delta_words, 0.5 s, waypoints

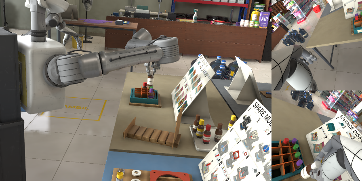R 121 453 1666, 0 100 -1, 75 1 66, 7, tips 16 34 134, 17 66 135, 7 48 68, -11 47 60. L -378 409 1942, 0 100 0, -79 0 -61, 104, tips 9 10 133, 25 -112 135, 7 -113 135, -11 -113 131. Base. Camera 655, 2 32 95, 100 -7 0

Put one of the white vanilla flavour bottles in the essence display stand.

R left 21 down 40 away 121 ccw 1 close 7t500515496i502487496m500500500r500499500 L right 0 tipaway 0
